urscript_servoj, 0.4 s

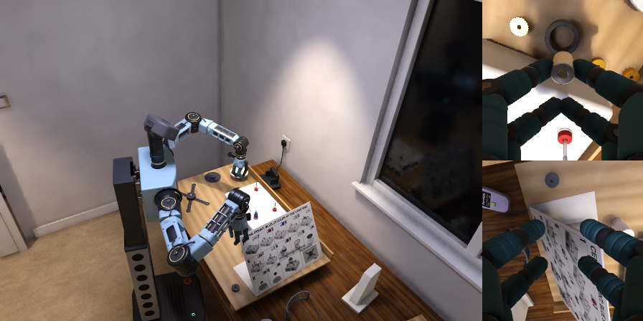R joints 93 92 -66 124 106 -112 -61, 333 -370 399, 0 0 -100, -12 99 0, 27, tips 19 -22 131, 19 22 131, -19 22 131, -19 -22 131. L joints 96 49 -105 94 -87 80 82, 505 234 225, 0 0 -100, 79 61 0, 11, tips 19 14 130, 19 -14 131, -19 -7 128, -19 4 128. Torso joints 758. Base. Camera 44 -1397 1607, 22 77 -60, 97 -26 3
servoj([1.6196, 1.5991, -1.1462, 2.1727, 1.8458, -1.9566, -1.0632]) # right
rq_move(193) # right
set_thumb([0.019, -0.022, 0.131]) # right
set_index([0.019, 0.022, 0.131]) # right
set_middle([-0.019, 0.022, 0.131]) # right
set_ring([-0.019, -0.022, 0.131]) # right
servoj([1.6780, 0.8521, -1.8309, 1.6466, -1.5152, 1.3903, 1.4326]) # left
rq_move(229) # left
set_thumb([0.019, 0.014, 0.130]) # left
set_index([0.019, -0.014, 0.131]) # left
set_middle([-0.019, -0.007, 0.128]) # left
set_ring([-0.019, 0.004, 0.128]) # left
set_torso([0.758])
set_base([0.000, 0.000, 0.0000])

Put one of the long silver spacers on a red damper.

servoj([1.6200, 1.5989, -1.1455, 2.1713, 1.8473, -1.9569, -1.0637]) # right
rq_move(192) # right
set_thumb([0.019, -0.021, 0.131]) # right
set_ring([-0.019, -0.021, 0.130]) # right
servoj([1.6900, 0.4103, -1.7470, 1.1400, -1.4226, 1.4972, 1.3670]) # left
rq_move(255) # left
set_thumb([0.019, 0.000, 0.125]) # left
set_index([0.019, 0.009, 0.119]) # left
set_middle([-0.019, 0.005, 0.121]) # left
set_ring([-0.019, -0.008, 0.121]) # left
set_base([0.000, 0.000, -0.0001])
